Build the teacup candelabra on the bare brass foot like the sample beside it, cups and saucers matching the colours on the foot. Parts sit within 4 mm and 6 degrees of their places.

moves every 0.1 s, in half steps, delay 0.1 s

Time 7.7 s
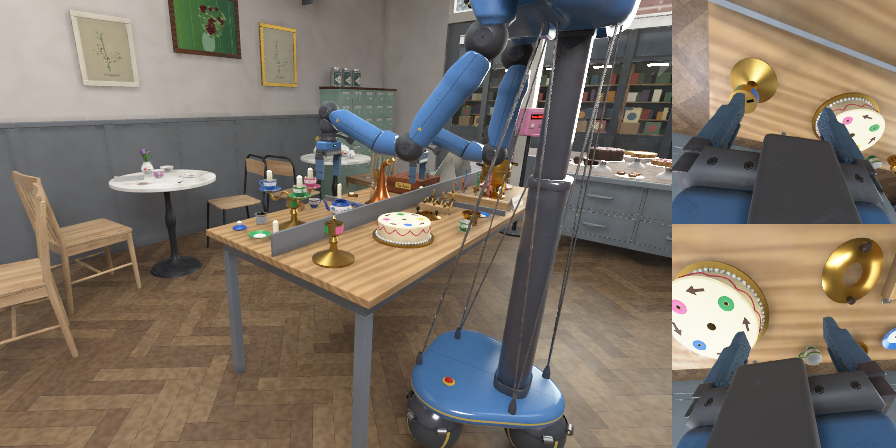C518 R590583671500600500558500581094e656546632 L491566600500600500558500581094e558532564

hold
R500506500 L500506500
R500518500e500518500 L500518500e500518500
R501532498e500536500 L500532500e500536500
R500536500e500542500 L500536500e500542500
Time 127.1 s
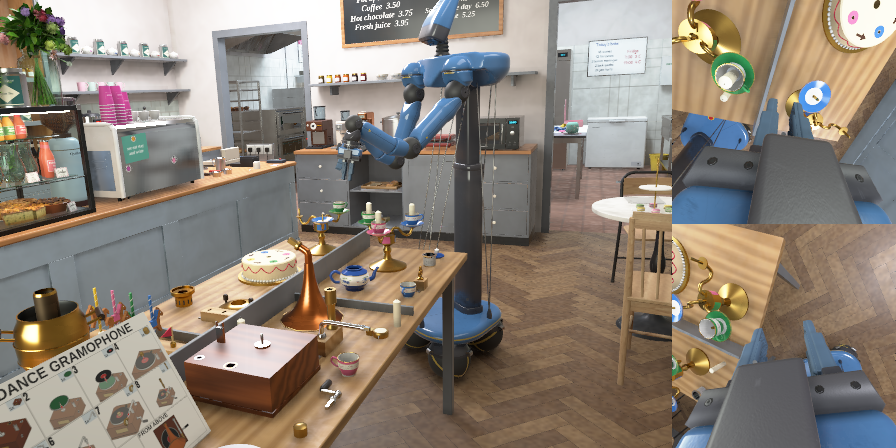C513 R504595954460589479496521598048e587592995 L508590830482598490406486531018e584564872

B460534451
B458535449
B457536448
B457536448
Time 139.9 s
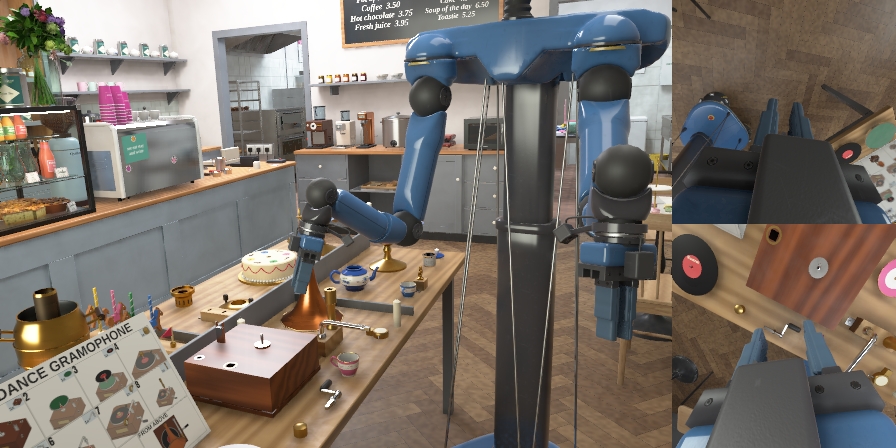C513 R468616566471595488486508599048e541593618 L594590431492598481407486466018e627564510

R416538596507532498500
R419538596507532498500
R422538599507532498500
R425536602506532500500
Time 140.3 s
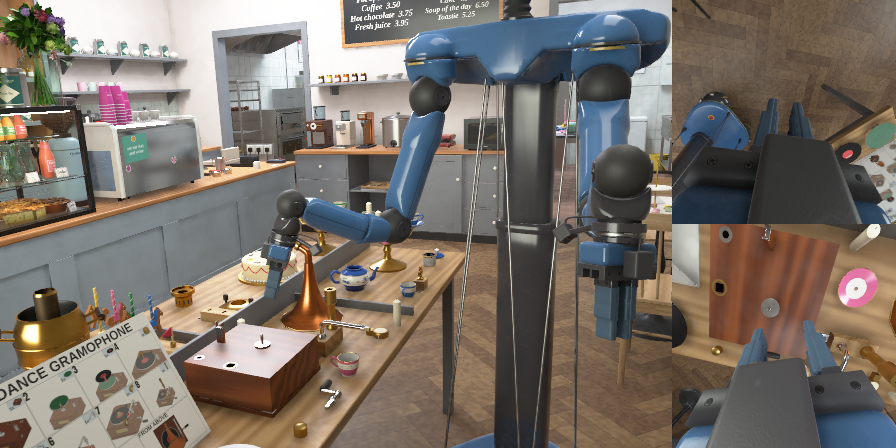C513 R450625587473596499510503599048e533591621 L594590431492598481407486466018e627564510

R428538604504532501500
R431538607504530501500
R434538607505528504500
R437538602505528507500
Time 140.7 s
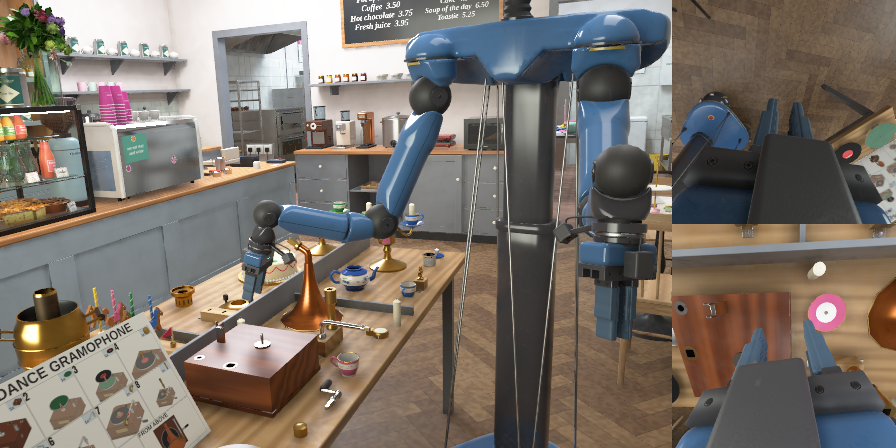C513 R434634610474596509533500594048e525588626 L594590431492598481407486466018e627564510

R449534586503524508500
R460532564503516508500
R476540537503508505500
R487550518502504504500
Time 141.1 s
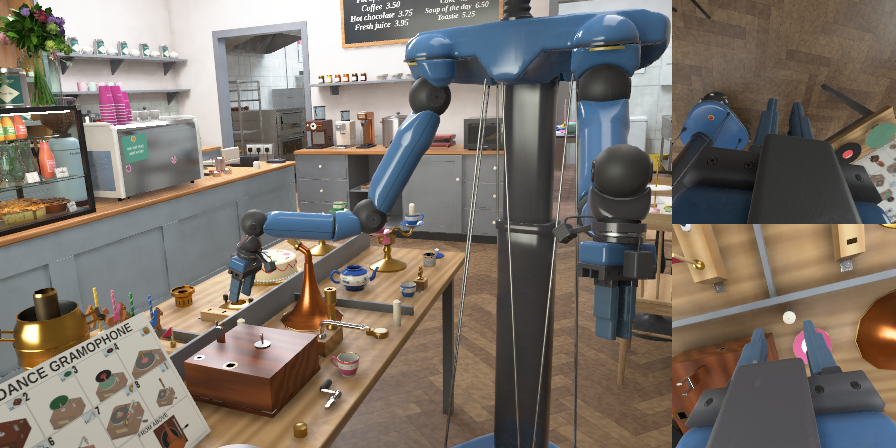C513 R423642627471595515547500588048e519585630 L594590431492598481407486466018e627564510

R495550506
R499542502
R501524498
hold
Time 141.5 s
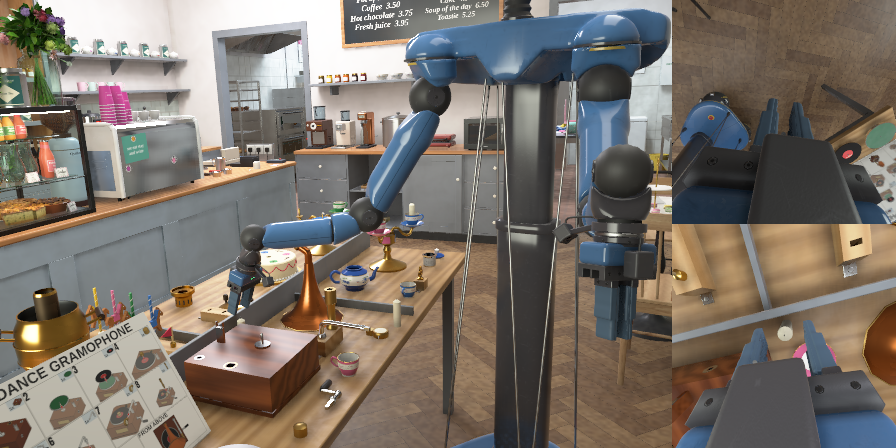C513 R423653628471594516548500588048e518585630 L594590431492598481407486466018e627564510

hold
hold
R498512499
R500528497
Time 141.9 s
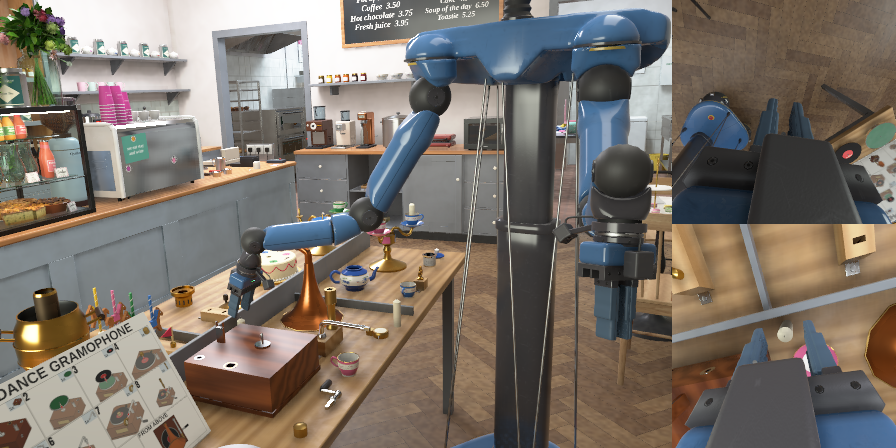C513 R422654628470594516548500588048e518585630 L594590431492598481407486466018e627564510

R500536497
R498540499
R500540500
R503534500
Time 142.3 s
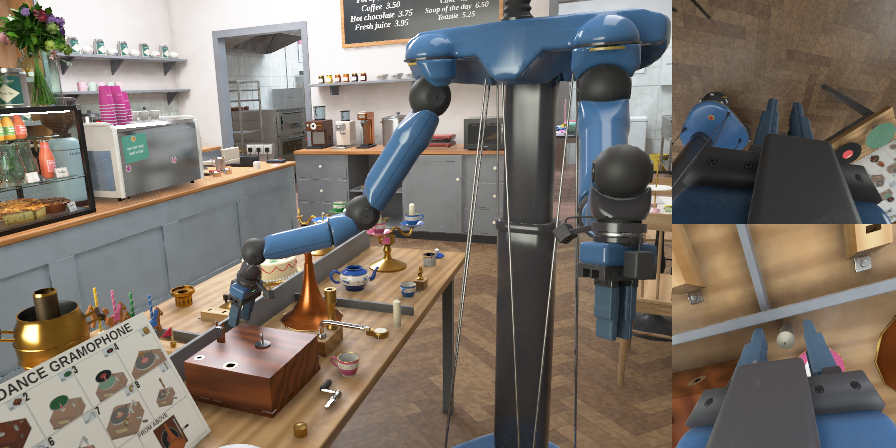C513 R422663627470594516548500588048e515583629 L594590431492598481407486466018e627564510

R502520501
hold
R500498500
R500498500500500500471
hold
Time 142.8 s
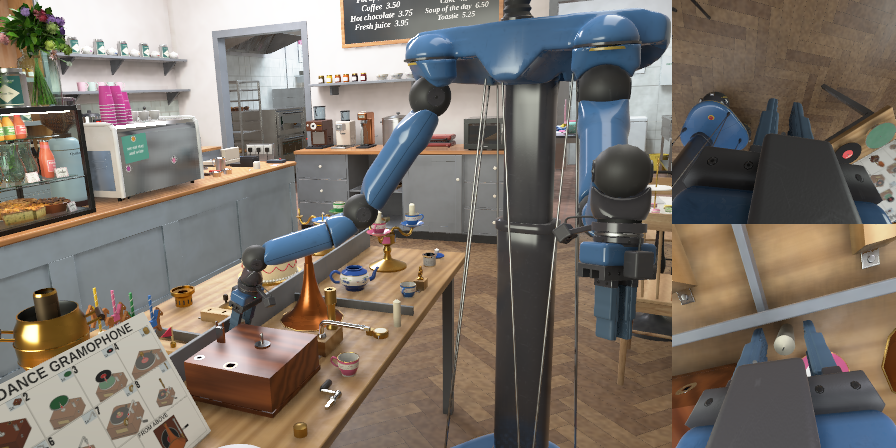C513 R422665627470594516548500588048e514582629 L594590431492598481407486466018e627564510

hold
hold
hold
hold
hold
